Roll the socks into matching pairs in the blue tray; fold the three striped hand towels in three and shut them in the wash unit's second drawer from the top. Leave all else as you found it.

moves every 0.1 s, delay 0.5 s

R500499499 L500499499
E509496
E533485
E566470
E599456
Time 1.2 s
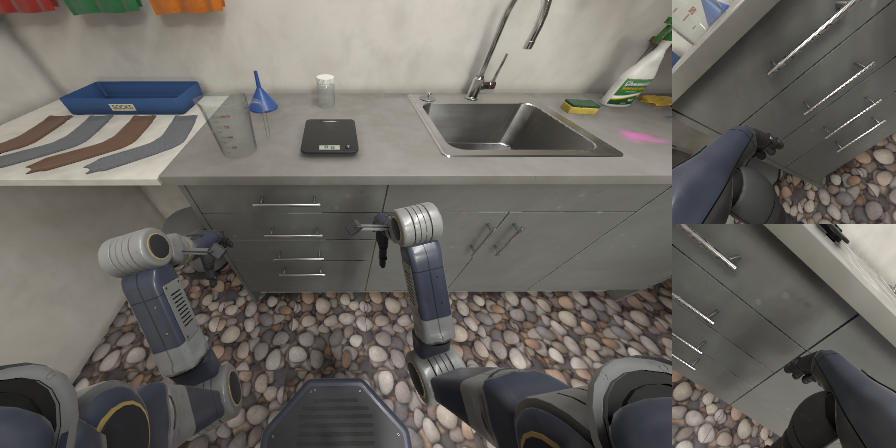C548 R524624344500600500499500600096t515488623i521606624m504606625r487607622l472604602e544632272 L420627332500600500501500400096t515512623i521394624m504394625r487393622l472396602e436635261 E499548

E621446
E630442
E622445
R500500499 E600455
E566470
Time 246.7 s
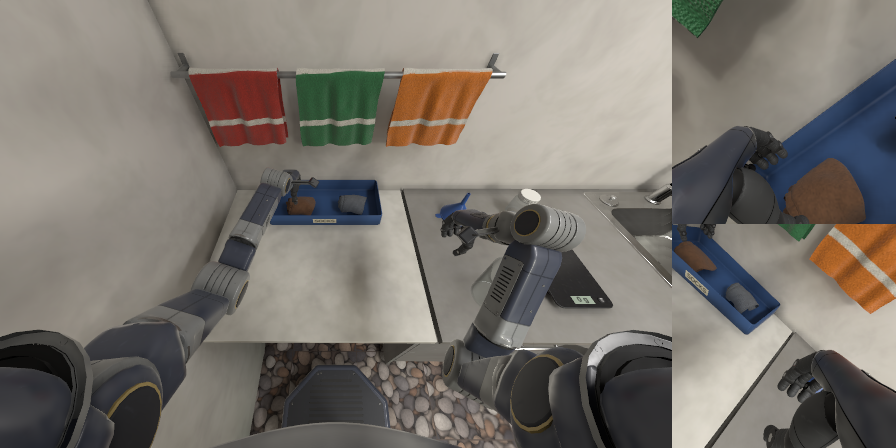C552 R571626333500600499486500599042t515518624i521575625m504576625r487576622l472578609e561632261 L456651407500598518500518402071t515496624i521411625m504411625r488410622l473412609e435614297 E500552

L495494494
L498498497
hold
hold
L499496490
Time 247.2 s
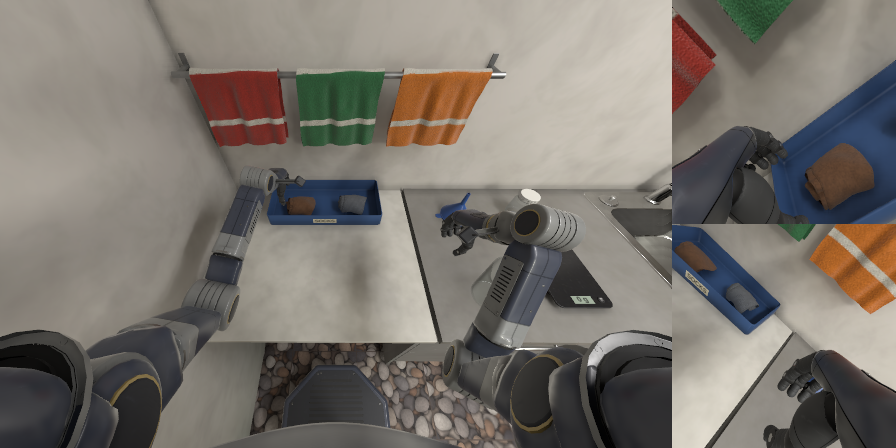C552 R571626333500600500486500599042t515518624i521575625m504576625r487576622l472578609e561632262 L448642397500598518500518402071t515496624i521411625m504411625r488410622l473412609e430619290 E500552

L497493480
L494490470501500500500
L492488463502500500500
L492486458
L491485455501500500500
L491485454501500500500
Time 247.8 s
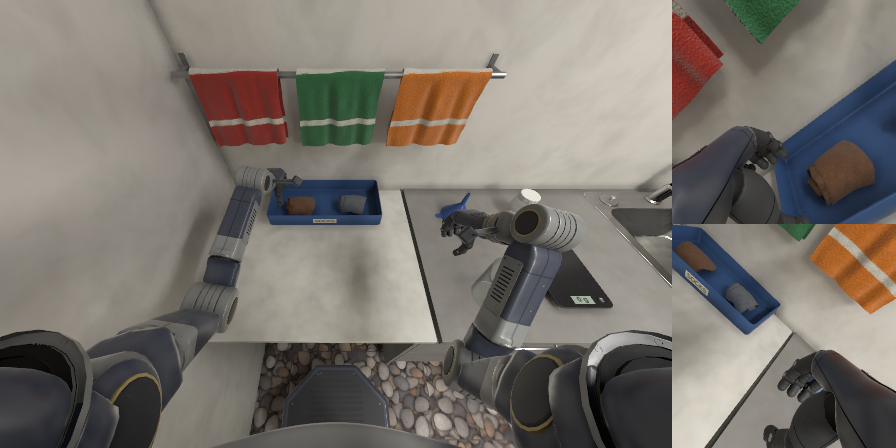C552 R571626333500600499486501599042t515518624i521575625m504576625r487576622l472578609e561632261 L447641395500598517500517402071t515496624i521411625m504411625r488410622l473412609e430621288 E500552

L491485453501500500500
L491485453501500500500
L491485453501500500500
L491485453501500500500
L491485454501500500500
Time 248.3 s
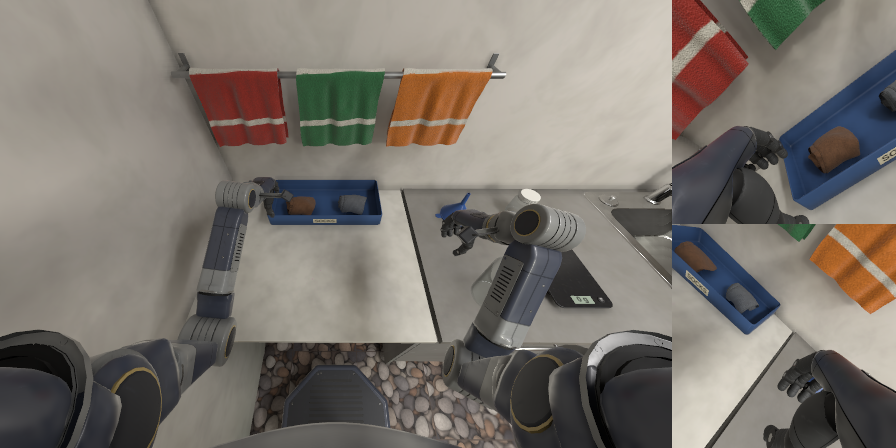C552 R571626333500600499486501599042t515518624i521575625m504576625r487576622l472578609e561632262 L443633373500598521500521402071t515496624i521411625m504411625r488410622l473412609e431631270 E500552

L492487457501500500500
L493488462
L494491470500500500500
L496494479
L497497489500500500500
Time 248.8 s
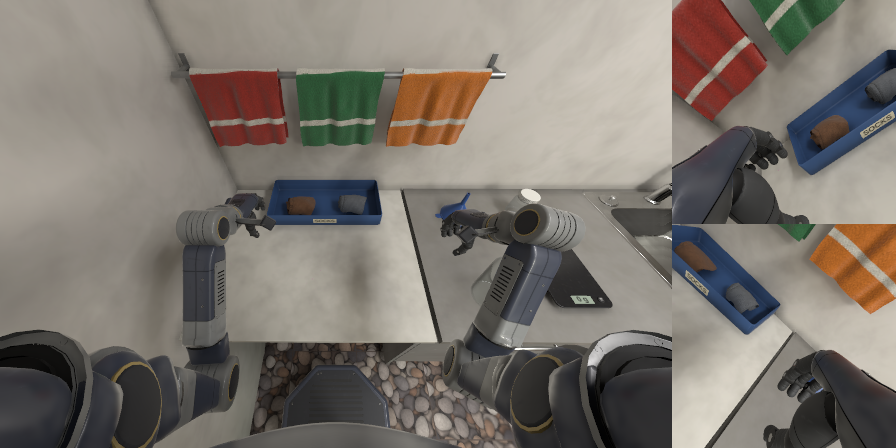C552 R571626333500600499486501599042t515518624i521575625m504576625r487576622l472578609e561632262 L438625348500597524500524403071t515496624i521411625m504411625r488410622l473412609e436635252 E500552

hold
hold
hold
hold
hold
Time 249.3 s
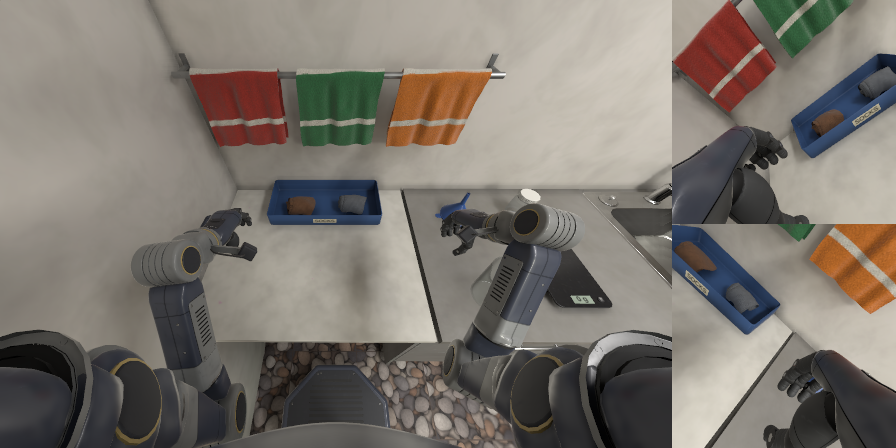C552 R571626334500600500486500599042t515518624i521575625m504576625r487576622l472578609e561632262 L435620333500597526500526403071t515496624i521411625m504411625r488410622l473412609e441636245 E500552

hold
L500500499
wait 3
B499499500
B495495500
B489489500
B484482500
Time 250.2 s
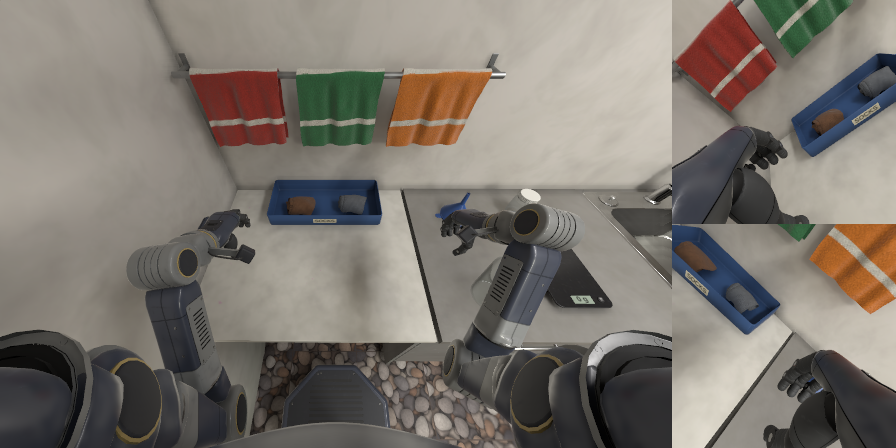C552 R571626334500600500486500599042t515518624i521575625m504576625r487576622l472578609e561632262 L435620332500597526500526403071t515496624i521411625m504411625r488410622l473412609e441636244 E500552

R504499496501500500500 B479477500
B474472500
B469467500
B465462500
B461458500
B459455500
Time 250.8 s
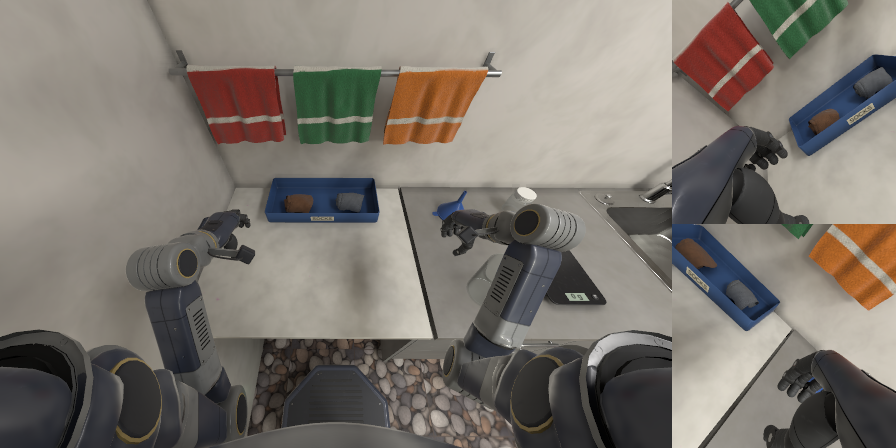C553 R571625333500600499486501599042t515518624i521575625m504576625r487576622l472578609e564632259 L435620331500597526501526403071t515496624i521411625m504411625r488410622l473412609e444636241 E500552

B456453500
B454451500
B453450500
B453449500
B453449500
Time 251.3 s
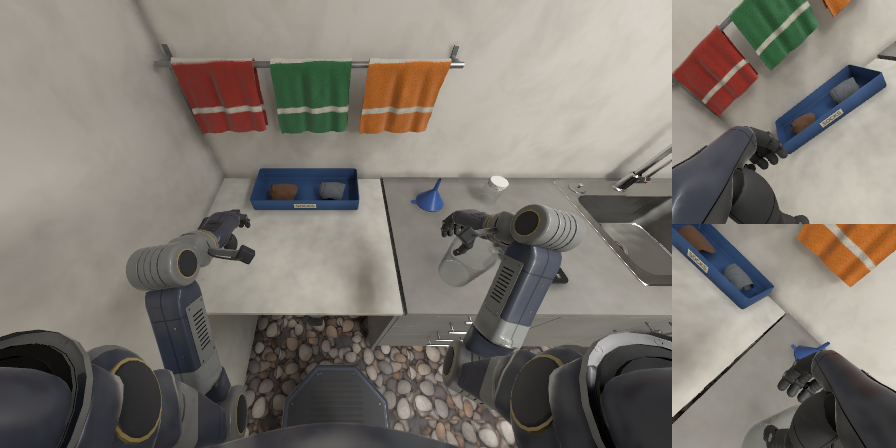C552 R571626333501600500486500599042t515518624i521575625m504576625r487576622l472578609e564632259 L435620331500597526500526403071t515496624i521411625m504411625r488410622l473412609e444636241 E500552

B453449500
B454451500
B456453500
B459456500
B463460500
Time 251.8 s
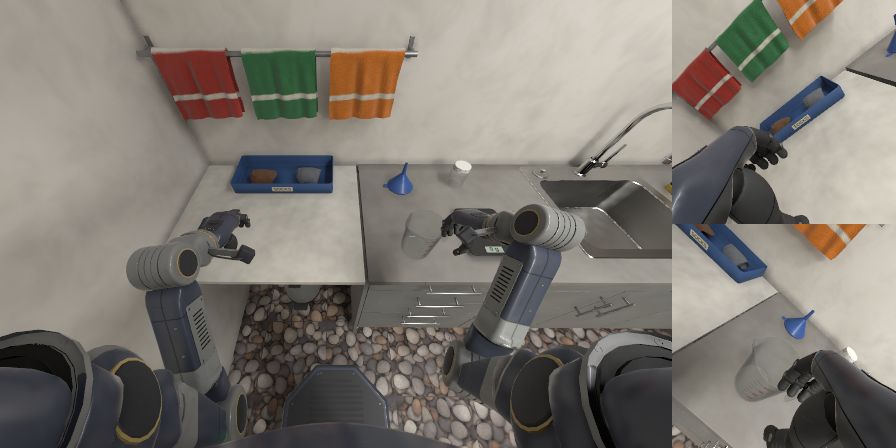C552 R571626334500600500486500599042t515518624i521575625m504576625r487576622l472578609e561632262 L435620332500597526500526403071t515496624i521411625m504411625r488410622l473412609e441636244 E500552

B467464500
B470468500
B475473500
B480479500
B485484500
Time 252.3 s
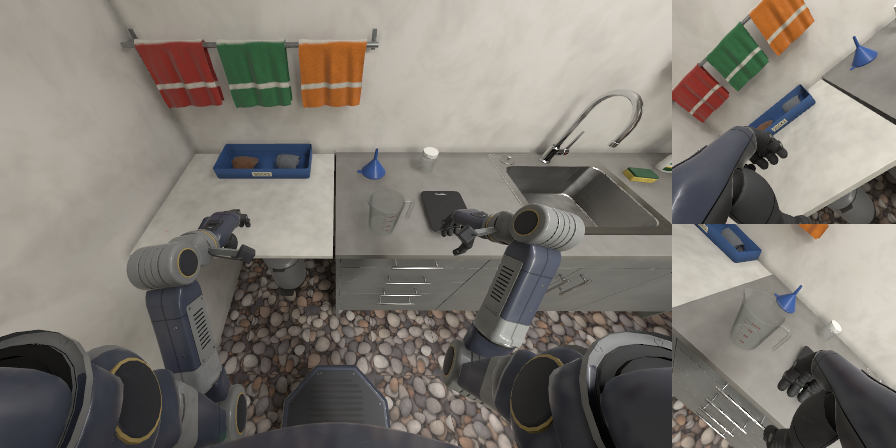C552 R571626334500600500486500599042t515518624i521575625m504576625r487576622l472578609e563632261 L435620332500597526500526403071t515496624i521411625m504411625r488410622l473412609e442636243 E500552

B490490500
B496496500
hold
hold
hold
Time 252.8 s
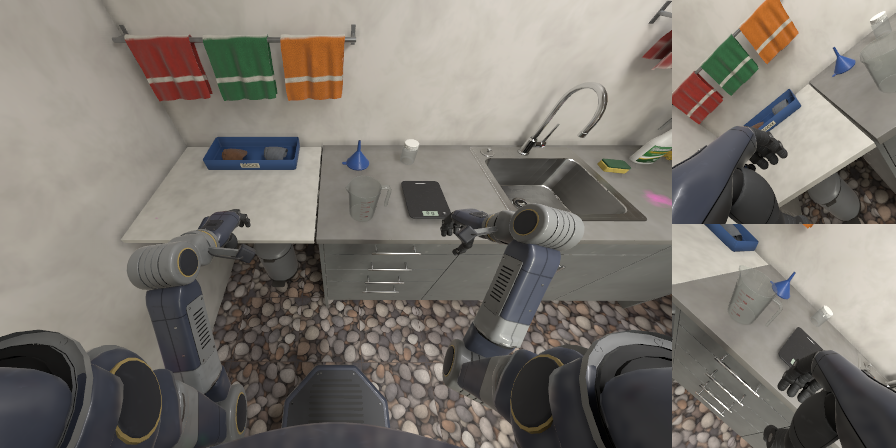C552 R570626334500600500486500599042t515518624i521575625m504576625r487576622l472578609e560632263 L435620332500597526500526403071t515496624i521411625m504411625r488410622l473412609e440636245 E500552

hold
hold
hold
hold
hold
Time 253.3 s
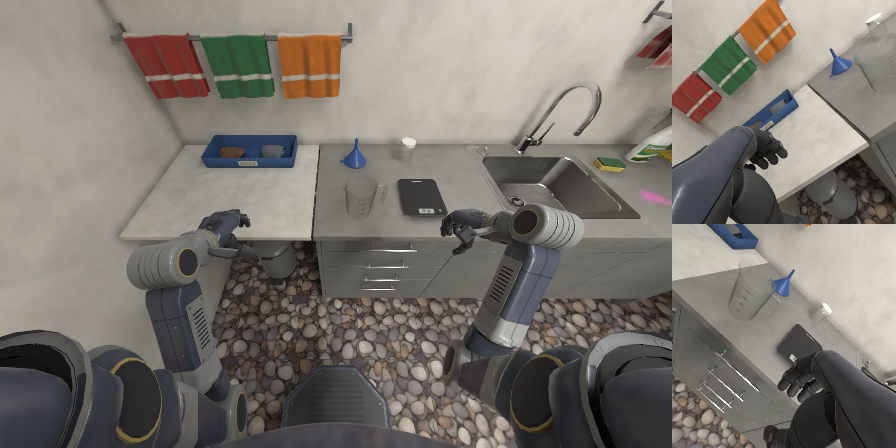C552 R571626334500600500486500599042t515518624i521575625m504576625r487576622l472578609e561632262 L435620332500597526501526403071t515496624i521411625m504411625r488410622l473412609e441636244 E500552

hold
R500501499 L500501499
R500504498e500505500 L500504498e500505500
R500509498e501510501 L500509498e499510501
R500512499e501514501 L500512499e499514502
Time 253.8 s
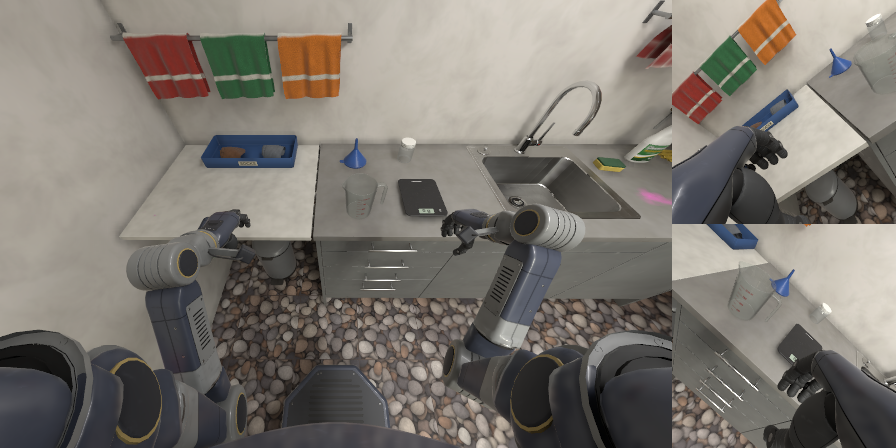C552 R571626334500600500486500599042t515518624i521575625m504576625r487576622l472578609e561632262 L435620332500597526500526403071t515496624i521411625m504411625r488410622l473412609e441636244 E500552

R500515499e501516501 L499515499e499517502
R499519499e500519500 L499520499e500519500
R499523499e498521498 L499523499e502520497
R500524499e497521497 L500524499e503520495
R500522499e498521498 L500522499e502520497
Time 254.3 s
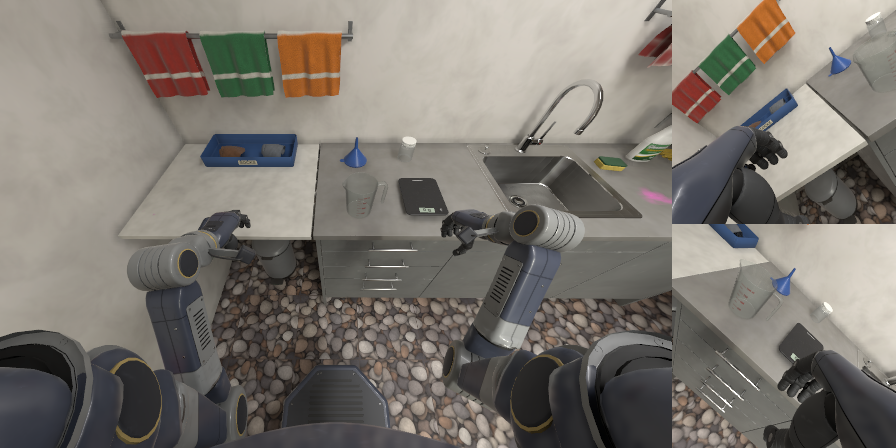C552 R571626334500600500486500599042t515518624i521575625m504576625r487576622l472578609e561633262 L435620332500597526500526403071t515496624i521411625m504411625r488410622l473412609e441636244 E500552

R500520499e500520500 L500520499e500520500
R500519499e501520501 L500519499e499520501
R499519499e501520501 L499520499e499520501
R499520499e500520500 L499520499e500520500
R500519499e500520501 L500519498e500520501
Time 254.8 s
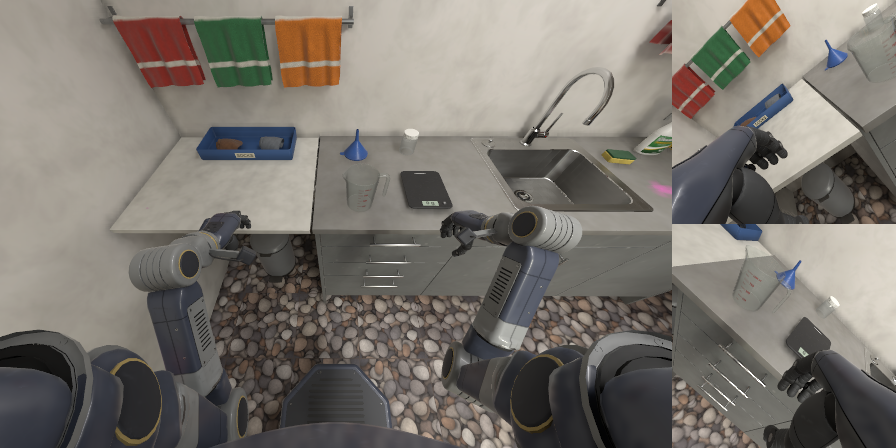C552 R571627334500600500486500599042t515518624i521575625m504576625r487576622l472578609e560633261 L435622332500597526500526403071t515496624i521411625m504411625r488410622l473412609e442636242 E500552

R500519498e500520501 L500519498e500520501
R500519499e501520501 L500519499e499520501
R500520499e500520500 L500520499e500520500
R500519499e500520500 L500520499e500520500
R499519499e500520501 L500519499e499520501
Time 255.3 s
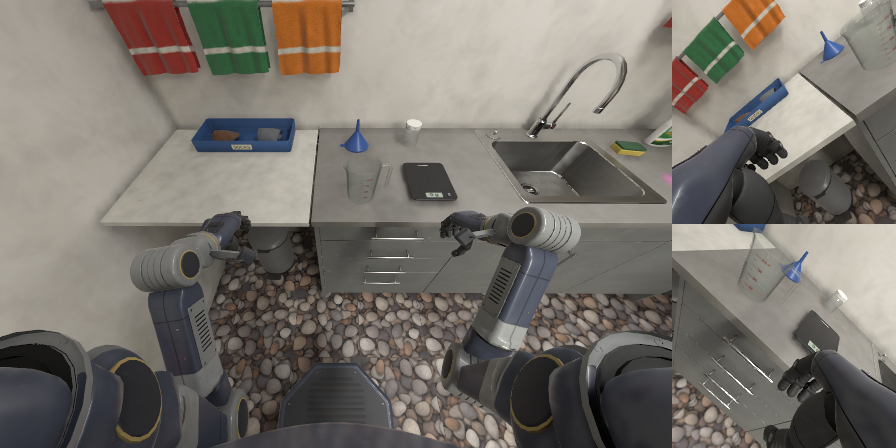C552 R571627334500600500486500599042t515518624i521575625m504576625r487576622l472578609e560634261 L435622332500597526500526403071t515496624i521411625m504411625r488410622l473412609e442637242 E500552

R499518499e501520501 L499519499e499520502
R500520499e500520500 L499520499e500520500
R500520499e500520500 L500520499e500520500
R500519499e501520501 L500519499e499520501
R500519499e500520500 L500520499e499520501
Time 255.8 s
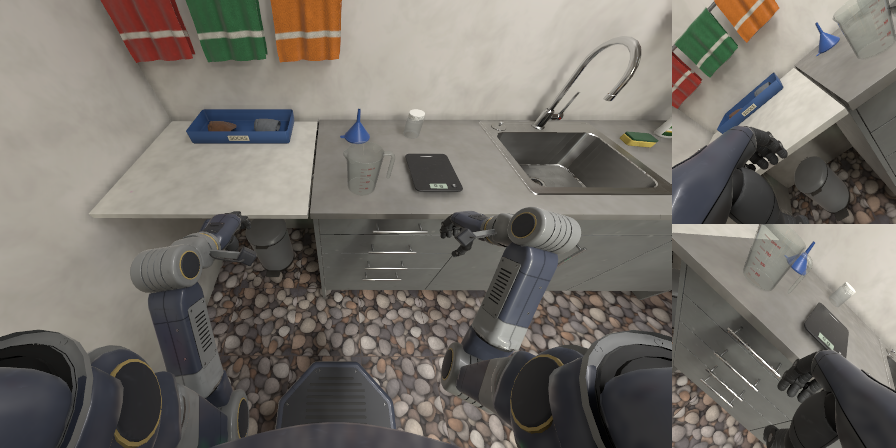C552 R571627334500600500486500599042t515518624i521575625m504576625r487576622l472578609e560633261 L435622332500597526500526403071t515496624i521411625m504411625r488410622l473412609e442636242 E500552

R500519499e500520500 L500519499e499520501
R500520499e500520500 L500520499e500520500
R500519499e501520501 L500519499e499520501
R499519499e501520501 L500519499e499520502
R499520499e500521500 L499520499e500520500
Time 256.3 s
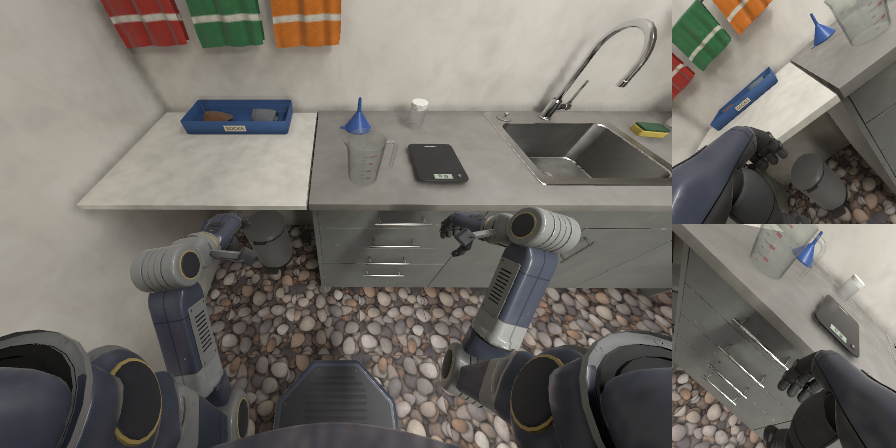C552 R571627334500600500486500599042t515518624i521575625m504576625r487576622l472578609e560634261 L435622332500597526500526403071t515496624i521411625m504411625r488410622l473412609e442637242 E500552

R500520499e500520500 L500520499e500520500
R500519499e500520501 L500519499e500520501
R500520499e500520500 L500520499e500520500
R500519499e500520501 L499520499e500520501
R500519499e500520501 L499520499e500520501
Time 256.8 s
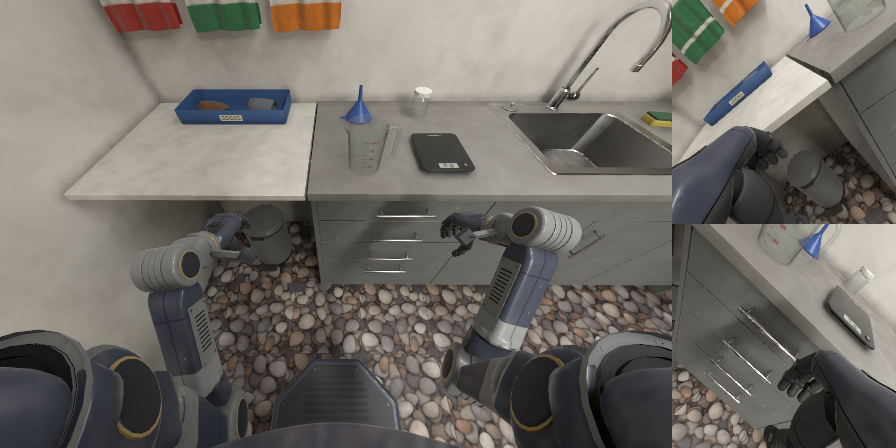C552 R571627334500600500486500599042t515518624i521575625m504576625r487576622l472578609e560634261 L435622332500597526500526403071t515496624i521411625m504411625r488410622l473412609e442637242 E500552

R500519499e501520501 L501519499e499520501
R500518499e501520501 L500518499e498520502
R499515499e502519503 L499515499e497520505
R499512500e503516504 L499512499e496518507
R500508500e502511503 L500508500e497512504
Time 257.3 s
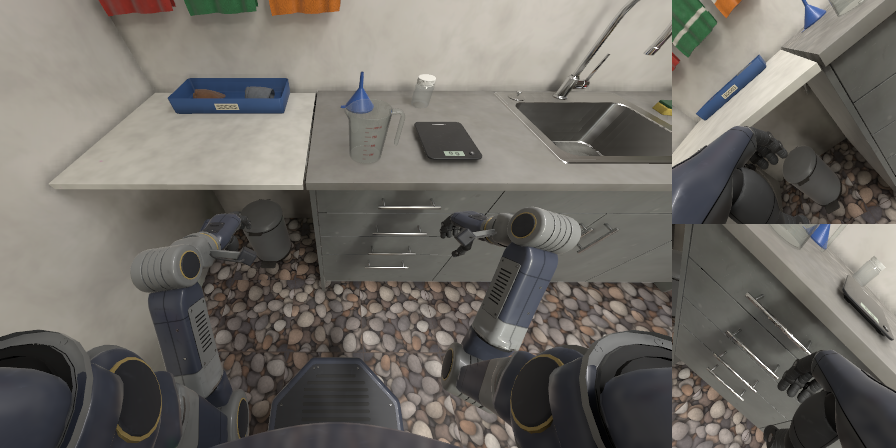C552 R571627334500600500486500599042t515518624i521575625m504576625r487576622l472578609e560633261 L435622332500597526501526403071t515496624i521411625m504411625r488410622l473412609e442636242 E500552

R500504499e501505501 L500504500e499505501
hold
hold
hold
Rt504502500i500504500
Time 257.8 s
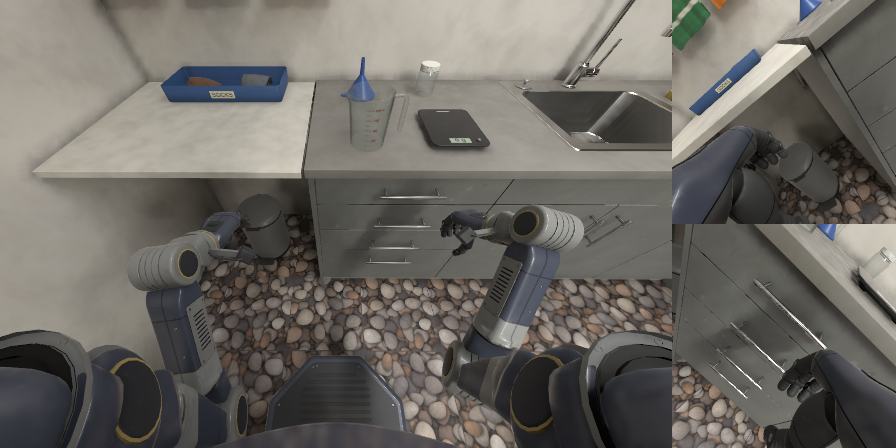C552 R571626334500600500486500599042t515518624i521575625m504576625r487576622l472578609e561633262 L435620332500597526500526403071t515496624i521411625m504411625r488410622l473412609e441636244 E500552

Rt529517498i501520499m500513503r500505500l500501500 L500500499
Rt549538486i503542492m500539501r499524500l497508499
Rt547557468i505557476m500559489r497544494l493522494
Rt519564456m501559476r496556480l490535483
Rt491551462i502520485r497542478l491535478
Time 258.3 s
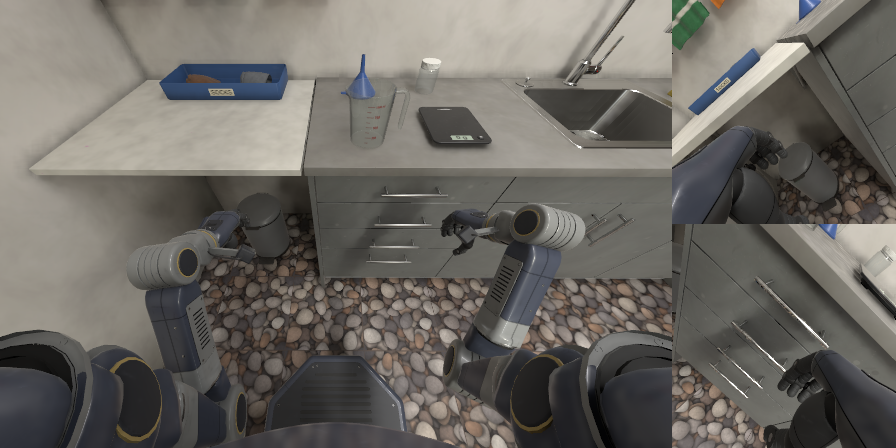C552 R571625334500600500486500599042t515518624i521575625m504576625r487576622l472578609e561632262 L435620332500597526500526403071t515496624i521411625m504411625r488410622l473412609e441636244 E500552

Rt485529478i501508492m500516487r499518487l495521484
Rt492510492i501502498m500503496
Rt498501500i499485509m500492506r500495504
Rt503497503i498460513m500467515r501480511l501491506
Rt503495505i497451505m500446510r503458510l505472512
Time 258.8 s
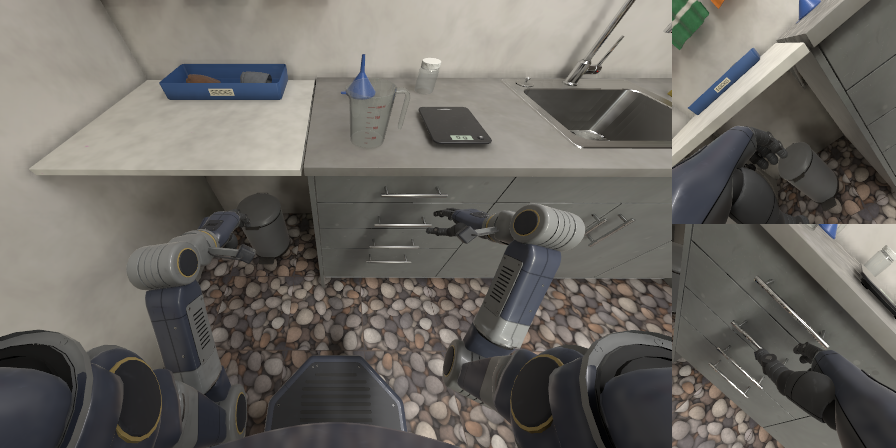C552 R571626334500600500486500599040t572585587i526637604m504643612r484630611l464607599e561632262 L435620332500597526500526403071t515496624i521411625m504411625r488410622l473412609e441636244 E500552

Rt503496503i498461494m500452500r503450500l506458506
Rt502497502i499481494m500470494r502462492l505463498
Rt503498500i500493497r501482492l503479495
Rt502498501i500497498m500493497
Rl501495497
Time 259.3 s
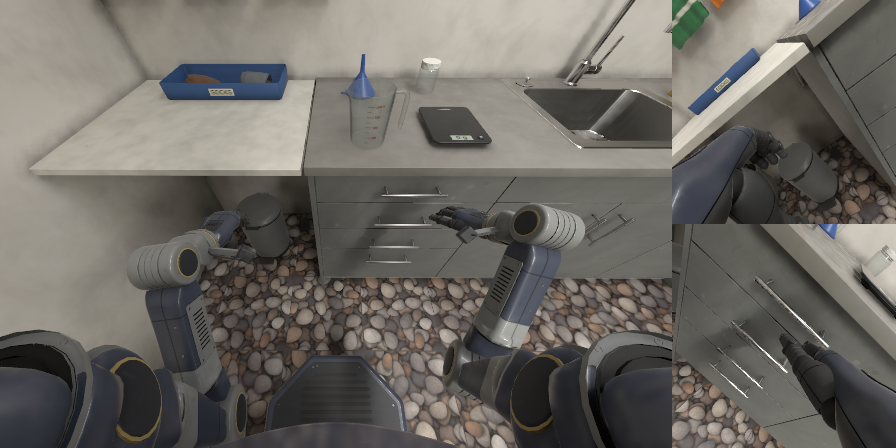C552 R571626334500600500486500599003t561601576i525611613m504628617r484625612l461615592e561632262 L435620332500597526500526403071t515496624i521411625m504411625r488410622l473412609e441636244 E500552

Ri500499499
R500500502501500500500
R500502506502501499500
R500503509503502498500
R500505513505503498500
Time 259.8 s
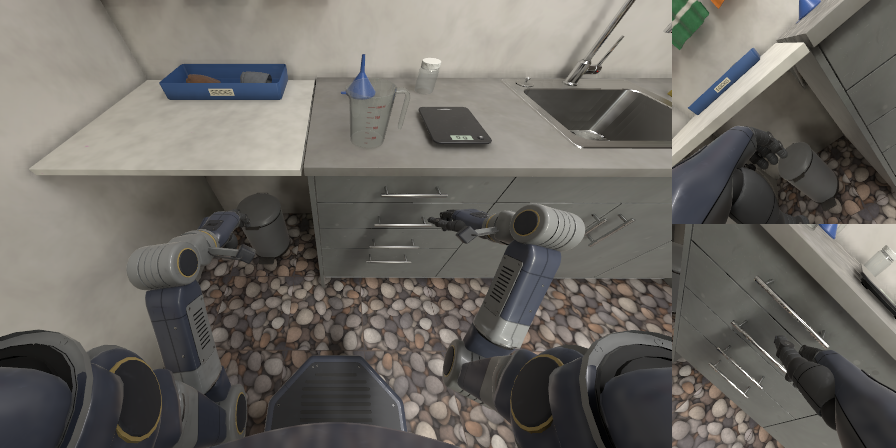C552 R571626334500600500486500599000t564596579i523581605m504584612r487579606l468571593e561632262 L435620332500597526500526403071t515496624i521411625m504411625r488410622l473412609e441636244 E500552

R500506517506503497500
R499507520507503496500e489503495
R499508522509503494500e486503493
R499510523510503493500e487504490
R498510524511503491500e489504488
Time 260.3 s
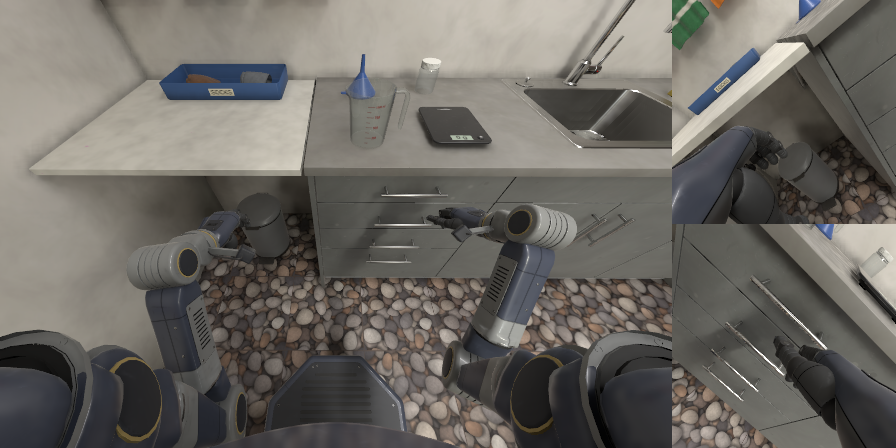C552 R571627337502600503488497599000t564596580i523581605m504584611r487579606l468568591e561633262 L435620332500597526500526403071t515496624i521411625m504411625r488410622l473412609e441636244 E500552

R496510524512502490500e488503486
R493508524513501489500e488503485
R490508522514499487500e489503483
R486507520515497485500e490503481
R478508522514494485500m501507501e493501484
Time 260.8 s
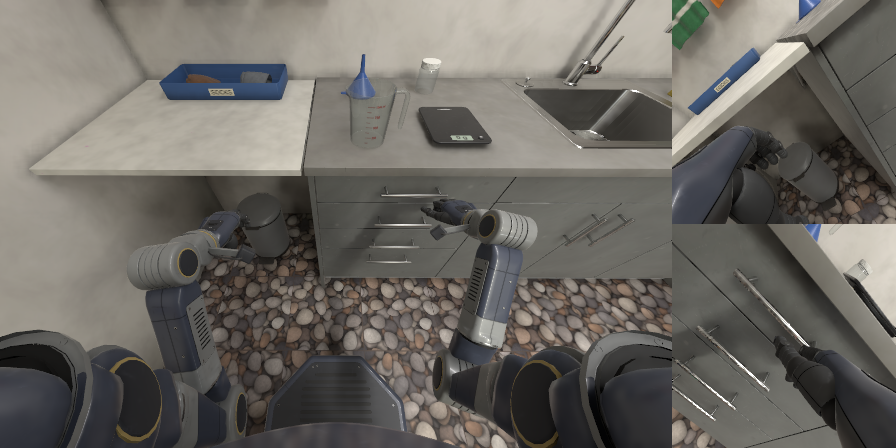C552 R571631350513598518493483598000t564596580i523581605m504584611r487579606l468568591e555634258 L435620332500597526500526403071t515496624i521411625m504411625r488410622l473412609e441636244 E500552

R469509523513491486500m503509502e496500487
R466513523512490490500m504516502
R469520522510491497500m504520503
R474527521508494505500i501503501m505523504
R480531518506496510500m506524504
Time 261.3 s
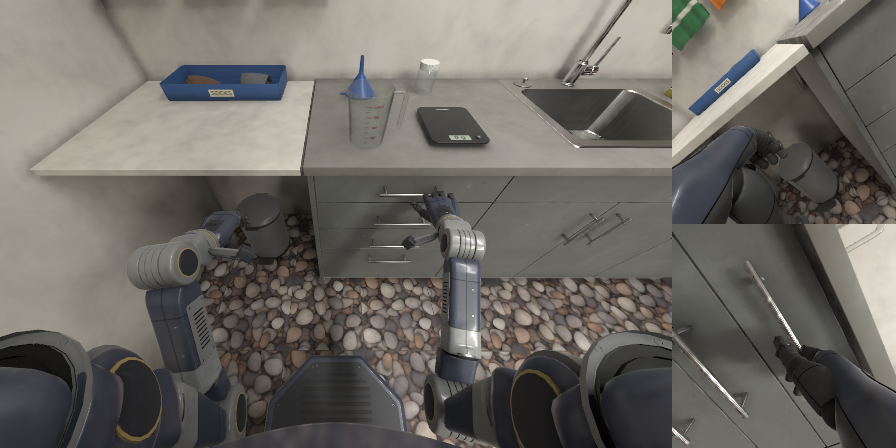C552 R568634363534583543486459590000t564596580i523580605m502572609r487579606l468568591e549636251 L435620333500597526500526403071t515496624i521411625m504411625r488410622l473412609e440636246 E500552

R486529514504496511500m507520503
R490522507503497511500i500499500m506514499
R493518494505498511500m500501499
R494516486507497511500m497492499
R495515484507497511500m496489500
